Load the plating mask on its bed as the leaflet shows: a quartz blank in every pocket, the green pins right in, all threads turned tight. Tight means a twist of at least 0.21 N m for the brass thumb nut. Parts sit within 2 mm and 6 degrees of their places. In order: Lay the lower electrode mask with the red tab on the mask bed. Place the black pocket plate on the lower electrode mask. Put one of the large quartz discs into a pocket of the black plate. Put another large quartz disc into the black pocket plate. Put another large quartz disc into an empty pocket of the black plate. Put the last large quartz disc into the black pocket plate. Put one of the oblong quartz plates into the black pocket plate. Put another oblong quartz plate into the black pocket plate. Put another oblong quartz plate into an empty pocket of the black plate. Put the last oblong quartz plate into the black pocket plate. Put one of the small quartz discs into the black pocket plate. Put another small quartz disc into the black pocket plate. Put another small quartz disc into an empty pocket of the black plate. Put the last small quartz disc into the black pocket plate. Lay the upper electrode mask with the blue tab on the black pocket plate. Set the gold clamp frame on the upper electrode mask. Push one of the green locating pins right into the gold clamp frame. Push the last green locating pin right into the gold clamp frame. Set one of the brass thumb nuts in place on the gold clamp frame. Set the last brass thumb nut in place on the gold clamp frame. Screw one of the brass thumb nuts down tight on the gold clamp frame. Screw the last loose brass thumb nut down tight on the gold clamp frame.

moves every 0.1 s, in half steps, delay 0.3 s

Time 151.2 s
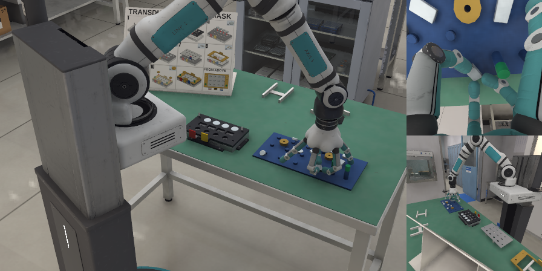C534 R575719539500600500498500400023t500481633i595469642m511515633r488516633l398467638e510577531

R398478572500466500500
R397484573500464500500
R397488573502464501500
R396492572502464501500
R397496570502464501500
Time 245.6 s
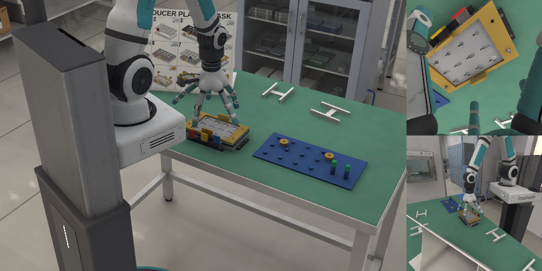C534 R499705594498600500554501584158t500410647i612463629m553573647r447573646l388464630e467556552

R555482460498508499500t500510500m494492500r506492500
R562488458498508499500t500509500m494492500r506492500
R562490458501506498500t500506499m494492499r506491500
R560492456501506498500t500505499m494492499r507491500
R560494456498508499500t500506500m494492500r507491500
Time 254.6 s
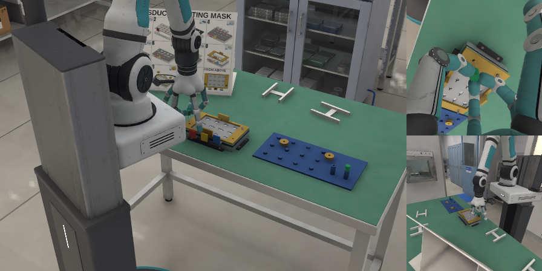C534 R482709596500600500579500562010t500488633i593470643m508511633r492511633l403469642e461555554

hold
R503500497
hold
R500502497
R500504497
R500506497
R501504498
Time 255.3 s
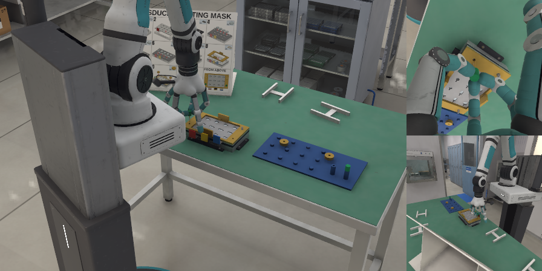C534 R482709595500600500579500562010t500488633i593470643m508511633r492511633l403469642e461555555

R500504497
R500504497
hold
hold
hold
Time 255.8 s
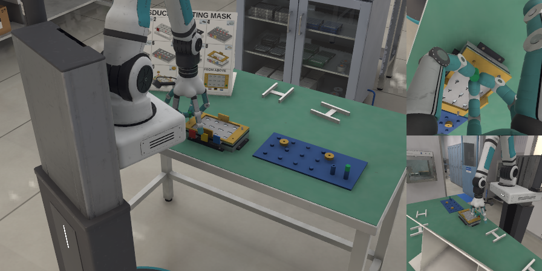C534 R482711595500600500579500562010t500488633i593470643m508511633r492511633l403469642e462556557

R500506497
R500514497
R501518498
R501516498
R500516497
R500514497
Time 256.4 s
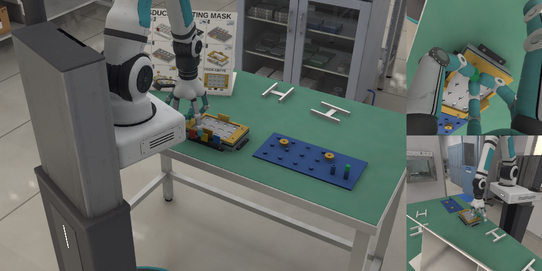C534 R482713595500600500579500562010t500488633i593470643m508511633r492511633l403469642e464558559

R500508497
hold
hold
Rt500503499m498498498
Rt500501499m499499499r501499499
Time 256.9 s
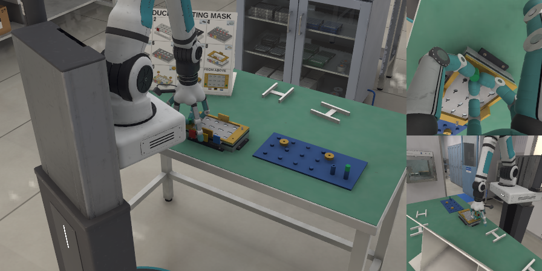C534 R482717595500600500579500562010t500488633i593470643m508511633r492511633l403469642e465559562

R500496500t500499500m500501500r500501500
R501492498
R500478497t500499500m501501500r499501500
R506466492
R535458477t500497499m502502499r498502499
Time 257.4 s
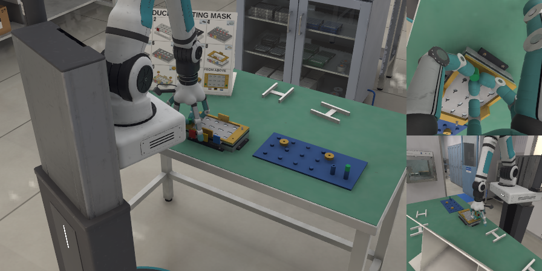C534 R482716595500600500579500562013t500486633i593470643m508512633r492512633l403469642e465559562

R566458459500498500500t500494499i506498496m503504499r497504499l495498496
R590466445t500495500i512496492l490497493
R607476438500498500500i513496491l489496492
R614484436498498499500i510497493l490497492
R613488433498498499500i507497495l494498494
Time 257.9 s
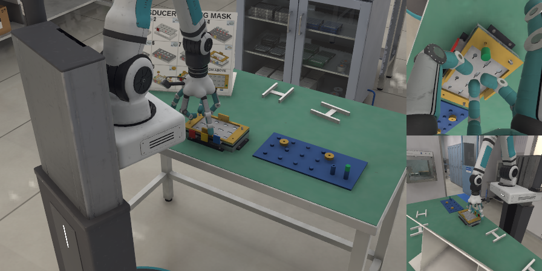C534 R495707588500600501578500562022t500481632i598468640m511515632r489515632l399467639e465554549

R613490433498496499500i505498496l496499496
R615492432i504498496
R615496432498498499500
R615498432498498499500
R613498433498498499500
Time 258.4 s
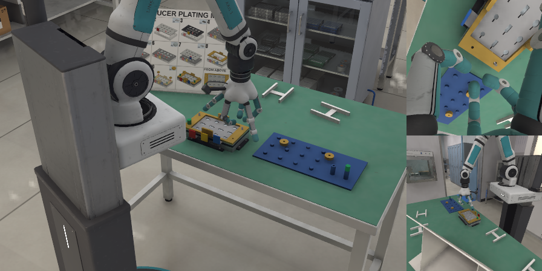C534 R526703570499600501577500564024t500480633i610464631m512516632r488516632l391465633e477556542

R613500433498498499500
R613502433498496499500i501500500
R613504433
R615508434500498497500
R612510435500498497500
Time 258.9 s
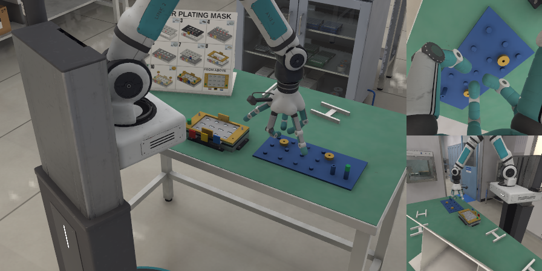C534 R557703552499600501575500566024t500480633i613463629m512516632r488516632l391465633e493563536

R609512435498498499500
R603516440498498499500
R580522455
R551524470
R523514485
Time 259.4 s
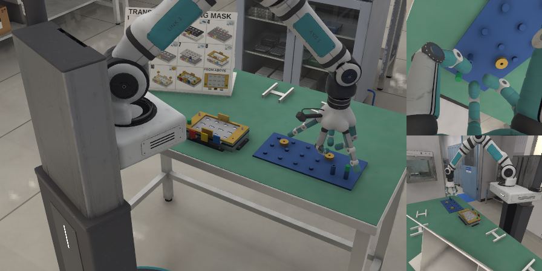C534 R587707535499600501574500568024t500480633i613463629m512516632r488516632l391465633e511577529

hold
hold
hold
hold
hold
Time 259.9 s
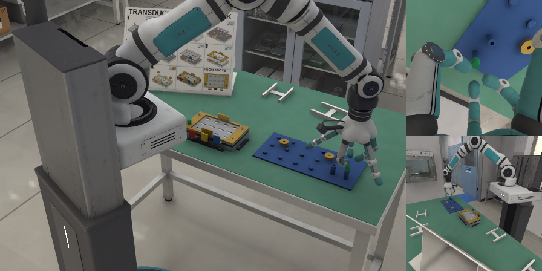C534 R595710531499600500574500568024t500480633i613463629m512516632r488516632l391465633e516583527

R496498502
hold
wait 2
R497514500
R497530500
R497532500500498500500
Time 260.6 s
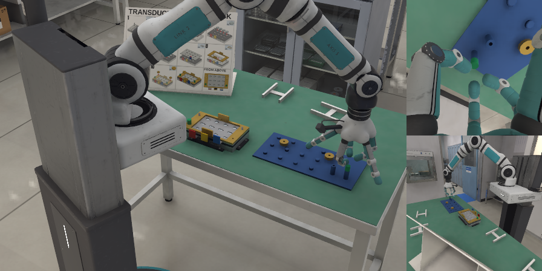C534 R594710531500600500574500568024t500480633i613463629m512516632r488516632l391465633e515583527

R497524500
R498512499
hold
hold
R497498500
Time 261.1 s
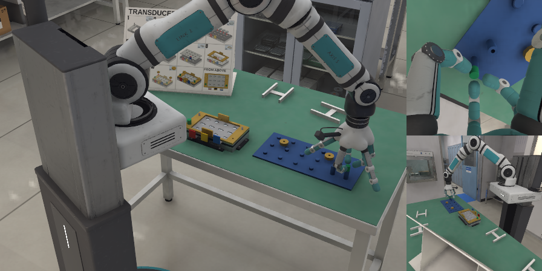C534 R594717531500600500573500568024t500480633i613463629m512516632r488516632l391465633e518586527

Rt500502500m499499500r501499500
Rt500505500m497496500r503496500
Rt500505500
Rt500505500m497496500r503496500
Rt500505500m497496500r503496500
Rt500505500m497496500r503496500
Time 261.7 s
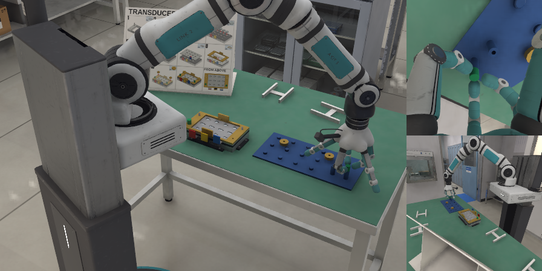C534 R594717531500600500573500568017t500484633i613463629m510514632r490513633l391465633e518586527

Rt500501499m500500499r500500499
Rt500502497i498501502m499498498r501498498l497499498
Rt500503496i495502505m498498497r502498497l501500501
Rt500504497i494502505m498497498r502497498l504501503
Ri494502505l506502505
Ri494502505l506502504
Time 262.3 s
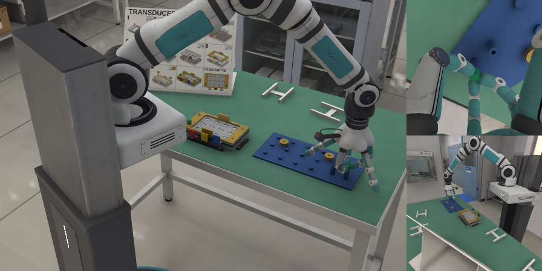C534 R594717531500600500573500568011t500487633i612463630m508512633r492511633l390464632e518586527

Ri494502505l506502504
Ri494502505l506502504
R498488499i497501502l506502504
R498478499t500503498l506502504
R497466500
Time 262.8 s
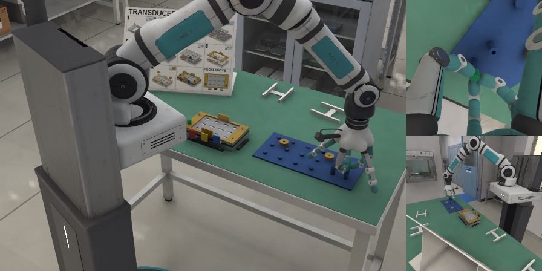C534 R594717531500600500573500568011t500488632i603466638m508511632r492511632l398467638e518586527

R495456503i499500501l503501502
R477448512500496500500i497501502
R455448522500490500500i498501501
R425456539500484500500i501500499r502497498
R401468553500478500500i499500500
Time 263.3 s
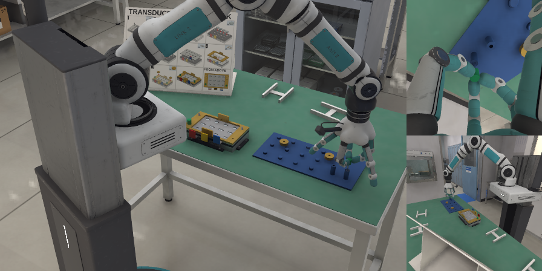C534 R593709531500600500573500568011t500488632i601467639m508511632r492511632l405469643e513580527

R390478557500476500500i497501501m498497498
R389486558500476500500
R389492558500476500500i496501502
R390494557500476503500
R390498557500476503500
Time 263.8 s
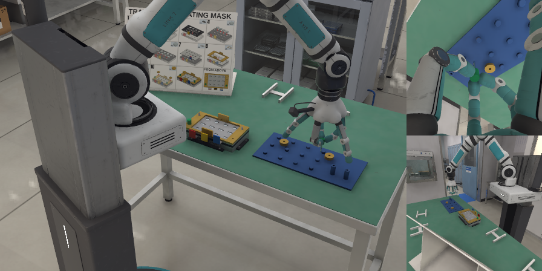C534 R570700544501600500559500580010t500488632i597469641m508511632r492511632l406469643e496565533

R390502557502474501500
R390506557502474501500
R390510557502476501500
R394518555502478501500
R405524548502480501500
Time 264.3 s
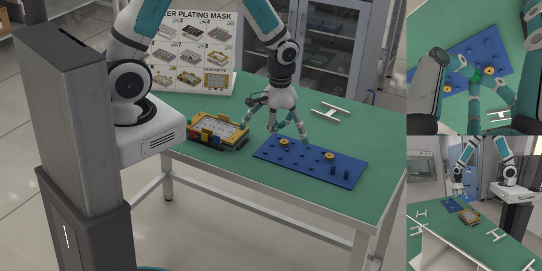C534 R540700560501600500539500592010t500488632i594469643m508511632r492511632l406469643e480556538

R435532534502486501500
R467534517502492501500
R489522504
hold
R500498497500500500500
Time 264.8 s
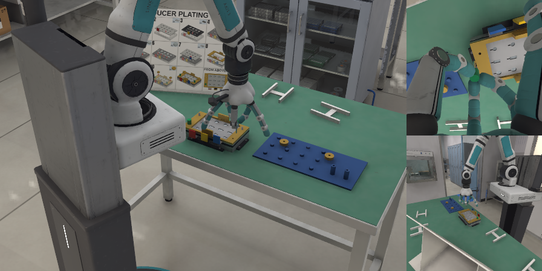C534 R516707573500600500522500598010t500488632i594469643m508511632r492511632l406469643e475556545

hold
hold
hold
hold
R500500497
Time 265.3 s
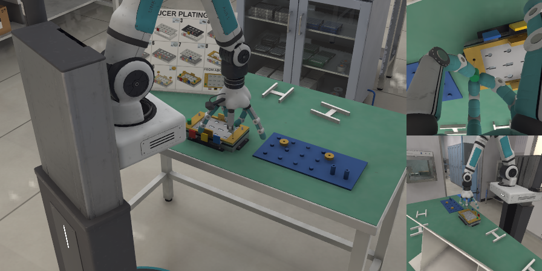C534 R516708573500600500521500598010t500488632i594469643m508511632r492511632l406469643e476556545

R501500496
hold
Rt500502499r503498498
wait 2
R500500500
R500504500
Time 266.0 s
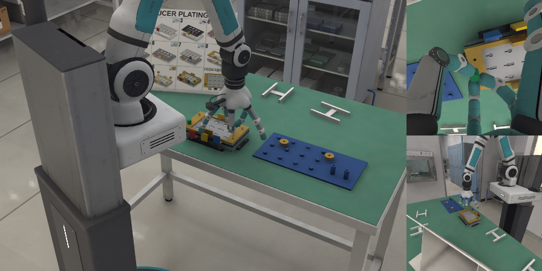C534 R516709573500600500521500598011t500487633i594469643m508511632r492511632l406469643e476556545

R498506499
R498504499
R500504497
R501504498
R501504498
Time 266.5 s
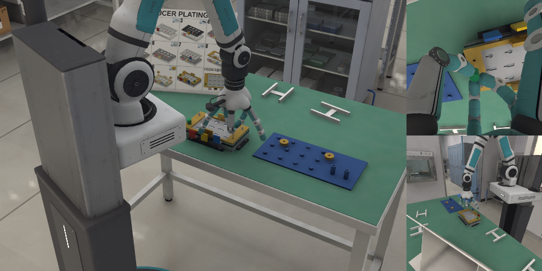C534 R516710573500600500521500598011t500487633i594469643m508511632r493511632l406469643e477557546

R500504497
hold
hold
hold
R498506499
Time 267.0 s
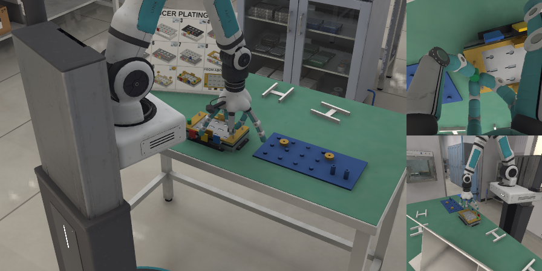C534 R516711573500600500521500598011t500487633i594469643m508511632r493511632l406469643e478558547

R498514499
R500518497
R500518497
R500518497
R498516499
Rr502497498
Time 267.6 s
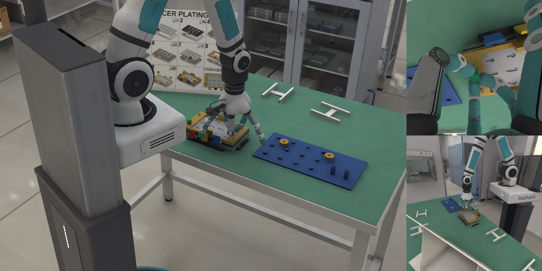C534 R516715573500600500521500598011t500487633i594469643m508511632r493511632l406469643e481560549

R500502497
R500500497
hold
Rm498498498r501498498
Rt500501500m499499500r500499500
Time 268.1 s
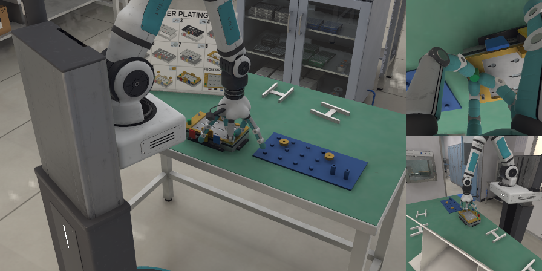C534 R516717573500600500521500598010t500487633i594469643m508511632r493511632l406469643e483561550

R500498497t500499500m500501500r500501500
R501496498m501501500r500501500
R500494500t500499500r500501500
R498484499t500499500m501501500r499501500
R500472497t500497500m502502500r498502500
R513468497t500493500i506498496m504505500r496505500l494498496
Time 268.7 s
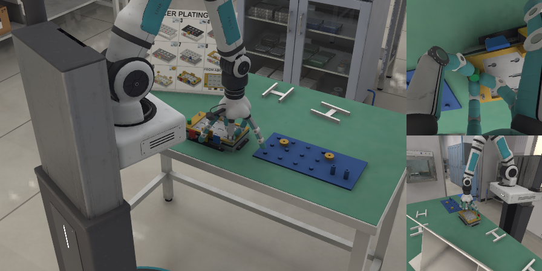C534 R516717573500600500521500598013t500486633i594469643m509512632r492512633l406469643e483561550

R531470497500502500500t500491500i511496493m505508500r495507500l489496492
R561480499500504500500i515495490m504506500l488496492
R589488499500506500500i512496491r497504500l488496491
R607498500500506500500i508498493l492497493
R611506499500508500500l495499495
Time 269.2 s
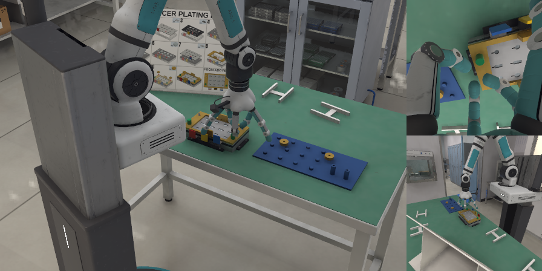C534 R523710573500600500522500597030t500477633i604466636m514519632r487518633l396466637e481559546

R605516499500506500500i503499497l497499497
R592526499501506498500
R564532499
R535532498500502497500l496499496
R513518497
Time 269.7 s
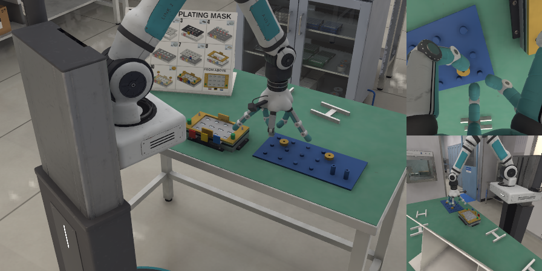C534 R552713574499600500528500596033t500476633i612464629m515520632r486520633l390464632e497569548

R501504498
hold
hold
hold
hold
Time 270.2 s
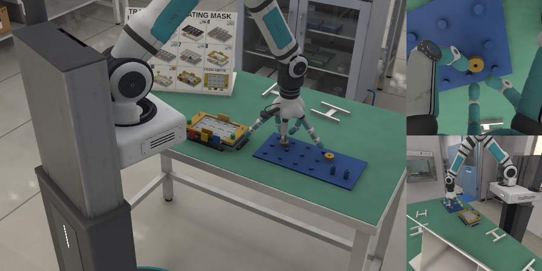C534 R556718573500600500529500596033t500476633i612463629m515520632r486520633l389464631e501573549

R497498500
hold
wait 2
R498512499
R498524499
R498526499
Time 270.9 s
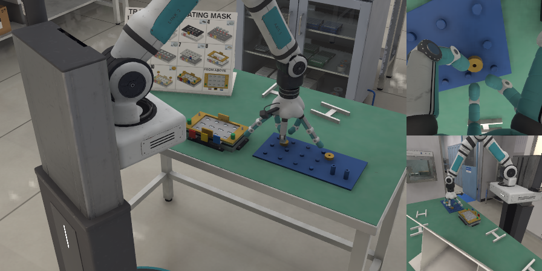C534 R556718574500600500529500596033t500476633i612463629m515520632r486520633l389464631e501573549

R498520499
R498510499
hold
hold
Rt500502499m499499500r501499500l498499498
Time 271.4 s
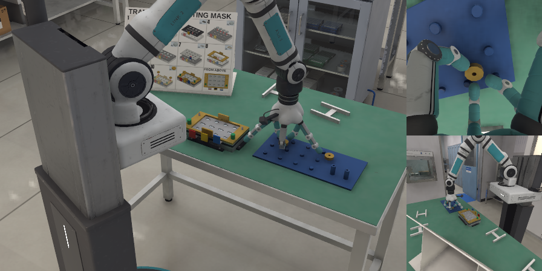C534 R556723574500600500529500596033t500476633i612463629m515520632r486520633l389464631e504576550

Rt500505499m497496500r503496500
Rt500505500
Rt500504500m497496500r503496500
Rt500504500m497496500r503496500
Rt500499500m500500499r501498500
Rt500502498i499500501m499499498r501499498l499500499
Rt500503497i497501503m498497497r502498497l502501502
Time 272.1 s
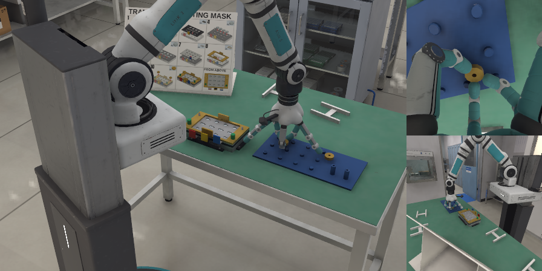C534 R556723574500600500529500596024t500481633i612463629m512516633r488516633l389464631e504576550

Rt500503498i495502504m499498499l505502504
Ri494502505r501499499
Ri495502504l503501503
Ri496501503l505501504
Ri496501503
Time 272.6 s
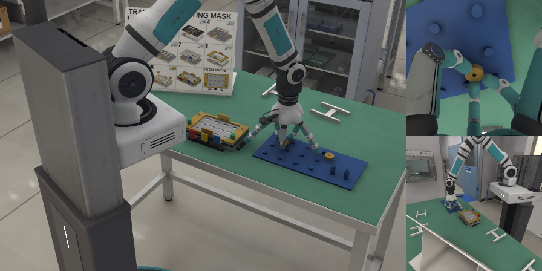C534 R556723574500600500529500596022t500481632i608465633m512516632r489515632l393466635e504576550

R498496499i496501503l503501502
R498488499i496501503
R498476499i496502503
R489458501i496502503r501498499l502501501
R474442507500502500500i496502503m499498499l504501502
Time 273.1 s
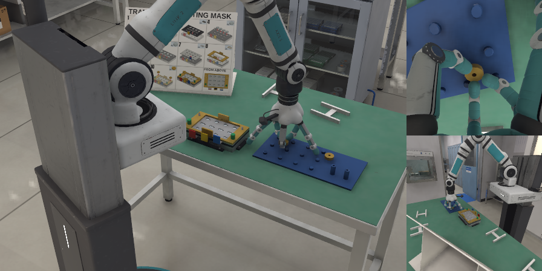C534 R556722574500600500529500596022t500481632i602467638m512516632r489515632l398467638e503575550

R441440521500506500500l504501503
R406448534500508500500i497501502l504501502
R389466540500508500500t500503499l504501502
R390482538500508503500i497501501
R415496530500506503500t500503498l502501501
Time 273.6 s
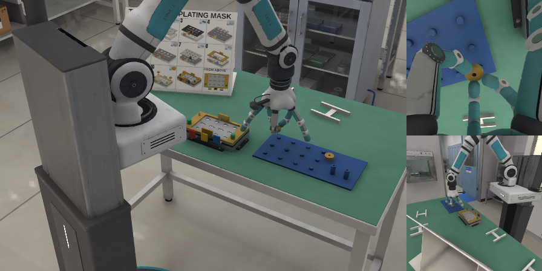C534 R544709578501600500533500594022t500481632i597469641m511516632r489515632l402468641e490564549

R445506519502504501500i498500501m498497499r502498499
R474506507t500503498l501501501
R493502499
hold
hold
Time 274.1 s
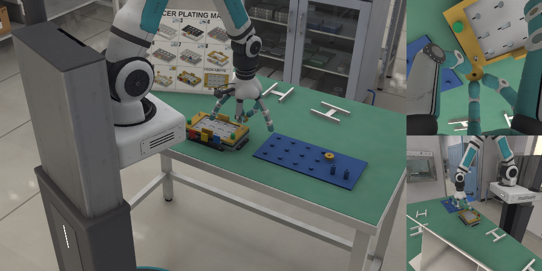C534 R524708586501600500537500593022t500482632i594469643m511516633r489515633l406469642e480560551

hold
hold
R498510499509500502500
R498520499515500504500
R499520494512500502500
R501512496
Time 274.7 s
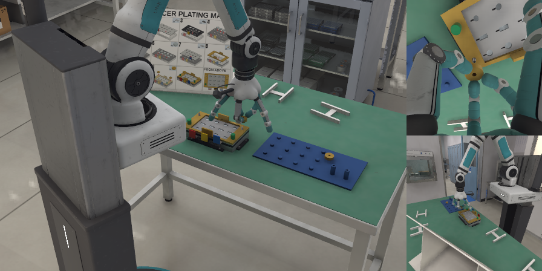C534 R524708586500600501537499593022t500482632i593469643m511516633r489515633l406470643e481560551

R500508497
R498506499m499496497l501500500
R498506499
R500504497
R500502497
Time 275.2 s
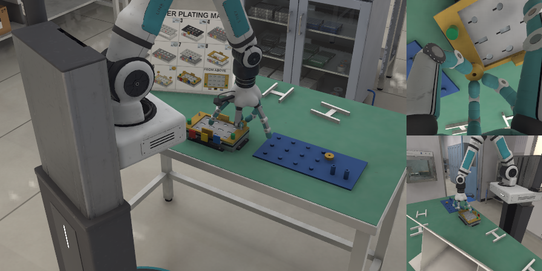C534 R524713586499600508537493593022t500482632i593469643m511516633r489515633l406470643e484562551

hold
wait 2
Rt500502499m499498499r501499499
R500496497t500501500m500499500r500499500
Rt500499500m500501500r500501500
R500492497m501501500r499501500
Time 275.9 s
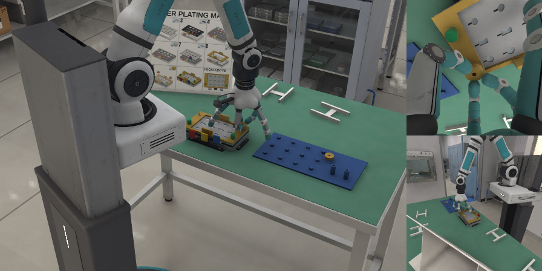C534 R524714586499600508537493593022t500482633i593469643m512515633r489515633l407470643e485563552

R505480497t500498500m501502500r499502500
R516468490t500495500i509497494m503504500r497504500l491497494
R549470473497500500500t500495500i513496492l488496493
R581476459i513496491l488496492
R600484448497500500500i511497492l489496492
